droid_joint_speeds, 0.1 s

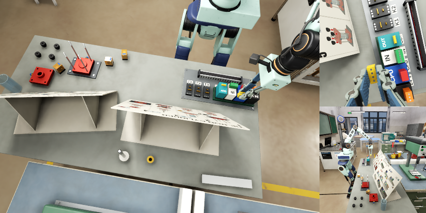R joints -54 34 -42 111 19 46 91, 462 118 149, 2 -14 -99, -100 -3 -2, 15. Torso joints 384. Base. Camera 848 -194 778, -39 -1 -92, -16 98 5

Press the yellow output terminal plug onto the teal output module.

[-0.14, -0.37, -0.20, 0.70, -0.16, -0.39, -0.01, 1.00, 0.000, 0.000, 0.000, 0.00]
